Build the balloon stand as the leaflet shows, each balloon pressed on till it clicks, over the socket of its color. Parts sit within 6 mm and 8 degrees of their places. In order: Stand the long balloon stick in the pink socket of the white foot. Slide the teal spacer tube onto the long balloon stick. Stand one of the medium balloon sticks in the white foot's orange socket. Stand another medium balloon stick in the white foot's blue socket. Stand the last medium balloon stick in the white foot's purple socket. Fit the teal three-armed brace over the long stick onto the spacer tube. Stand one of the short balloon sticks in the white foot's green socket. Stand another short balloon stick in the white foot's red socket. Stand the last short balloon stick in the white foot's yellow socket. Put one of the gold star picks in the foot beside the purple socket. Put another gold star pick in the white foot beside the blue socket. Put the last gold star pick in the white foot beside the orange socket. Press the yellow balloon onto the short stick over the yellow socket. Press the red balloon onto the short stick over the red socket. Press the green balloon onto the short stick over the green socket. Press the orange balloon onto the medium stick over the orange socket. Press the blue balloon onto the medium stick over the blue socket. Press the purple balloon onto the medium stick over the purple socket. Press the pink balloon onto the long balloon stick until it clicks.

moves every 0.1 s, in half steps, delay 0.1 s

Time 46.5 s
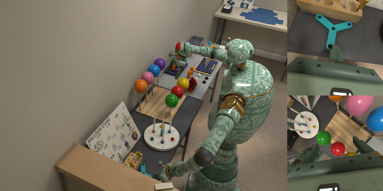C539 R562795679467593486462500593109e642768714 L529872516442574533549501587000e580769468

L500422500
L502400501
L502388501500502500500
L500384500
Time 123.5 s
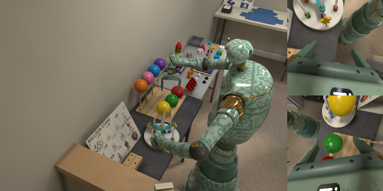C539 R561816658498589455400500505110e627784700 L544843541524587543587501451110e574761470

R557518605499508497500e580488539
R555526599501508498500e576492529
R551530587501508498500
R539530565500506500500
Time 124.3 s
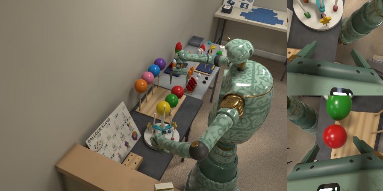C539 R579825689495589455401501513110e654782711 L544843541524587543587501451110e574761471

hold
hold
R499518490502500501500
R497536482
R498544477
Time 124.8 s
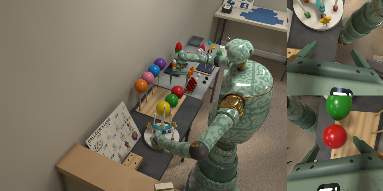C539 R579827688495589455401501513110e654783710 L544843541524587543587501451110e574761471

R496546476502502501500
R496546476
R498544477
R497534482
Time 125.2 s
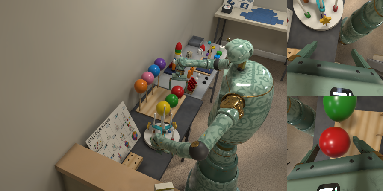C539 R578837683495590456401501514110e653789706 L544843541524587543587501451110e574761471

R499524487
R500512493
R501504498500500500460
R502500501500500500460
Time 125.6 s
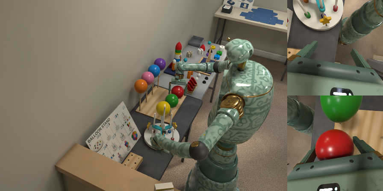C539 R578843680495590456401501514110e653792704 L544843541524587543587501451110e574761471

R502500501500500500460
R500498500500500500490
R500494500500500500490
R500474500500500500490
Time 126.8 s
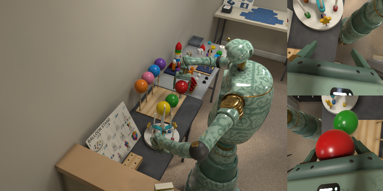C539 R582822667490590458403500524096e656784710 L544843541524587543587501451110e574761471

R501466390498524499500e454522480
R492474386498526499500e434532465
R485482386498526499500e423530458
R478488389497526501500e415528448
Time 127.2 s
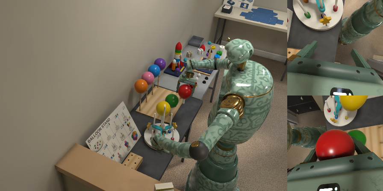C539 R582814642482590461410501543096e646787706 L544843541524587543587501451110e574761471

R474492391499528502500e410526436
R469498392500530500500e412524425
R463504394498530499500e416520416
R460514399498530499500e429520410
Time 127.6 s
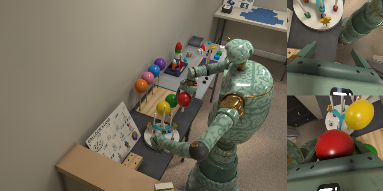C539 R576813618474590466421500561096e626793692 L544843541524587543587501451110e574761471

R457522404499530502500e442522404
R454528412499530502500e459522408
R455534422499528502500e472520413
R464534441499522502500e486516432
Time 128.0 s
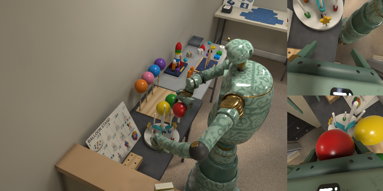C539 R567817596467590473437500577096e613797671 L544843541524587543587501451110e574761471

R475528465500516500500e496514455
R488514485498510499500e500508478
R497506498
hold
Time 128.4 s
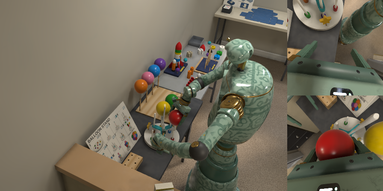C539 R561823587463590477447500585096e610800660 L544843541524587543587501451110e574761471

hold
hold
hold
R499504502502500501500
R497508501505500503500
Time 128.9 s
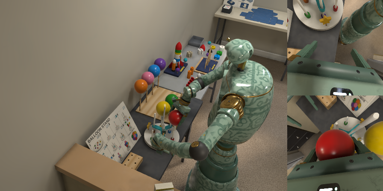C539 R561823587464590477447500585096e611800660 L544843541524587543587501451110e574761471

R497512501
R498514499
R500516500
R502514501
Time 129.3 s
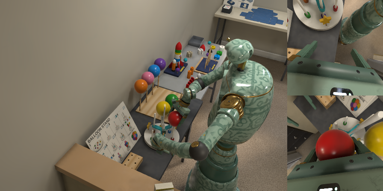C539 R560826587462590479447498585096e611800660 L544843541524587543587501451110e574761471

hold
R500500500
hold
hold
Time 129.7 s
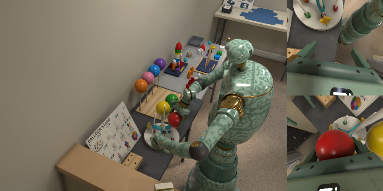C539 R560828587462590479447498585096e612801660 L544843541524587543587501451110e574761471

R500500500502500501500
hold
R502508501
R502516501
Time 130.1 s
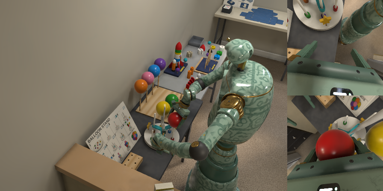C539 R560828587462590480447497585096e612801659 L544843541524587543587501451110e574761471

R500518500
R500516500
R502518501
R502524501
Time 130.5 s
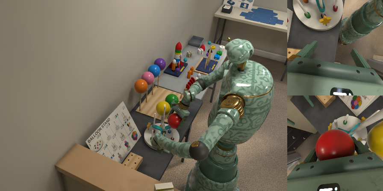C539 R560831587462590480447497585096e613802660 L544843541524587543587501451110e574761471

hold
hold
hold
R499512502
R500504500501500498514
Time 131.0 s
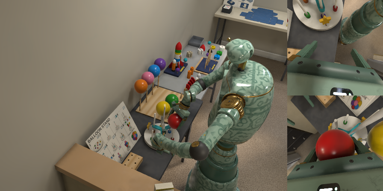C539 R560831587461590479447497585096e613802660 L544843541524587543587501451110e574761471

R500502500
hold
hold
R502494501
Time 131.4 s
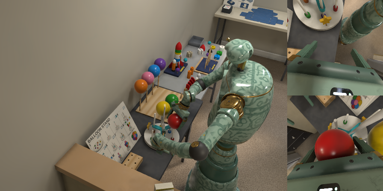C539 R560831587462590480447497585110e613802660 L544843541524587543587501451110e574761471

R510476506
R521456511
R528442515
R529436518
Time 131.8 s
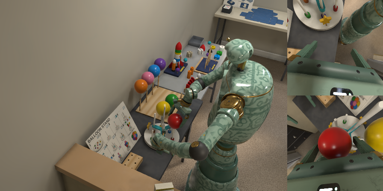C539 R563824589462590479447497585110e612801661 L544843541524587543587501451110e574761471

R526446526501502498500
R524460537501504498500
R520474558499510497500
R519484578500516496500
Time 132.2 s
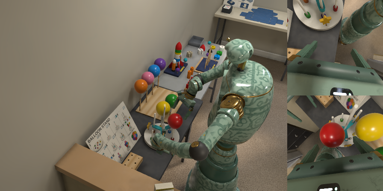C539 R568814595461590480449497586110e610797666 L544843541524587543587501451110e574761471

R516494598502520497500e534486574
R507502611502524497500e549492579
R503512615502524494500e560494576
R501518614502526494500e566494571
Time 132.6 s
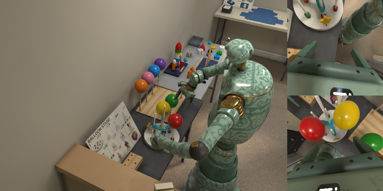C539 R571813618461591487463498593110e617794682 L544843541524587543587501451110e574761471

R499522613500528496500e570494561
R497526609500528496500
R495532601500526496500
R493534593501524498500
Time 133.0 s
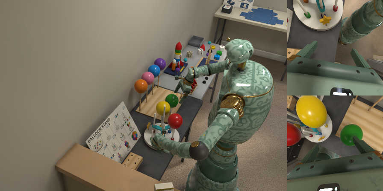C539 R571817640463593494481499598110e633793696 L544843541524587543587501451110e574761471

R494528569501520498500
R494522546501514498500
R497514524
hold
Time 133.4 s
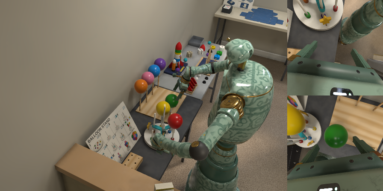C539 R570824656464593500496499600110e642792701 L544843541524587543587501451110e574761471

hold
R501498498500502500500
hold
hold
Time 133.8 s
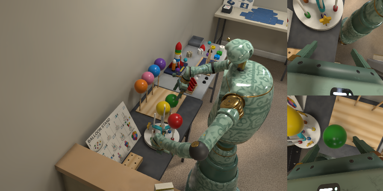C539 R570825657464593500497499600110e643792702 L544843541524587543587501451110e574761471

R494518498
R485536498
R482546498
R479548499501500498500
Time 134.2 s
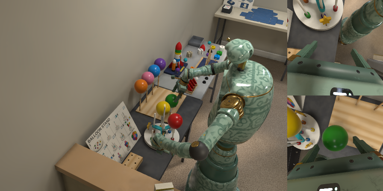C539 R567830656465594500497499600110e643794700 L544843541524587543587501451110e574761471

R481550500e501524477
R484546499
R487536499499500502500
R488526500
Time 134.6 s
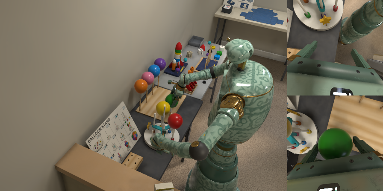C539 R563841656466594500497499600110e643798695 L544843541524587543587501451110e574761471

R494512501
R500502500500500500460
R503500499500500500460
R500498500500500500460
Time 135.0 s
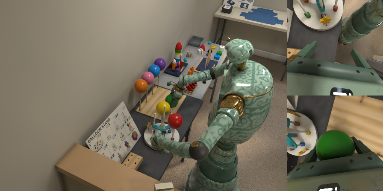C539 R562843656465594500497499600096e643800694 L544843541524587543587501451110e574761471

R500498500500500500490
R500496500500500500490
R503476499500500500490
R501452498
R497438498
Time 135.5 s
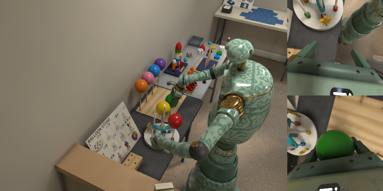C539 R562841656465594500497499600097e642799694 L544843541524587543587501451110e574761471

R492432497
R477430492500498500500
R459430483500496500500
R437432472500496500500
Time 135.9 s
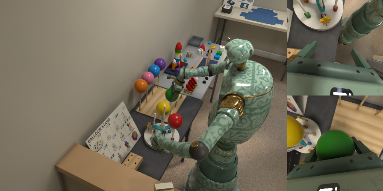C539 R560826655465594499496499600098e635794696 L544843541524587543587501451110e574761471

R421434460500494500500
R415440448500492500500
R414450438502492501500e410470433
R416462427501490503500e419474422
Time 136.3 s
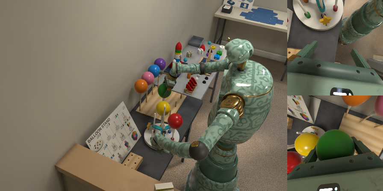C539 R543812647466594498491499600098e616786689 L544843541524587543587501451110e573761471

R419472418501490503500e429474417
R431484411501490503500
R445498408499488502500
R459510405498486503500
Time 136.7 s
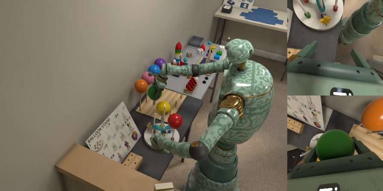C539 R525806629466594496484499599098e599780670 L544843541524587543587501451110e573761471

R473520405500486504500
R490534404499486502500
R504544401499486502500
R517552406499486502500
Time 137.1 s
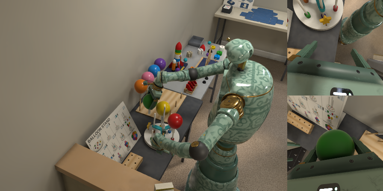C539 R519810608467594491473499596098e593778654 L544843541524587543587501451110e573761471

R527554417499486502500
R527546439499488502500
R523532460497492501500
R513516480498496499500
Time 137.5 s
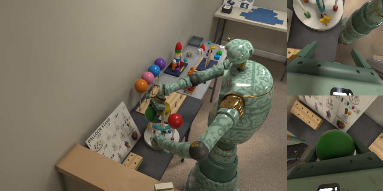C539 R523821590467594488464499593098e595782644 L544843541524587543587501451110e574761471

R506504494
hold
hold
hold
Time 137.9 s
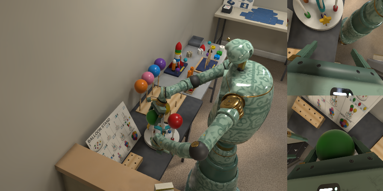C539 R525823587467594487462500593098e595784643 L544843541524587543587501451110e574761471

R500500500
R500506500
R502514501
R502520501
R502520501
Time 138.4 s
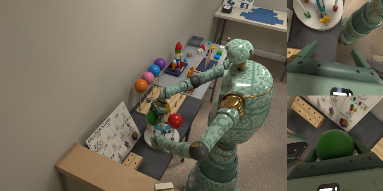C539 R525825587467594487462500593098e596784643 L544843541524587543587501451110e574761471

R502514501
R500506500
hold
hold
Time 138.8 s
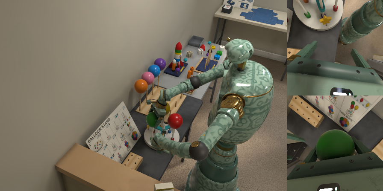C539 R525829587467594487462500593098e597785643 L544843541524587543587501451110e574761471

hold
hold
hold
R502498501
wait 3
R503508499
R503516499
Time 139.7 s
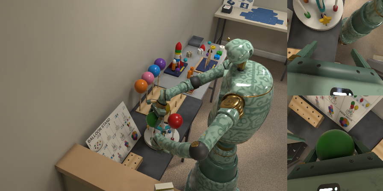C539 R525828587467594487462500593098e597785643 L544843541524587543587501451110e574761471

R500518500
R500516500
R502520501
R502526501
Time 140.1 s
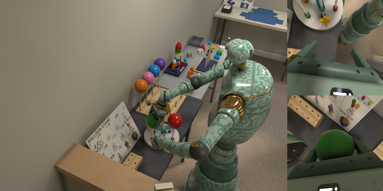C539 R525831587467594487462500593098e597786642 L544843541524587543587501451110e574761471

hold
R498524503499502497500
R498524503
hold
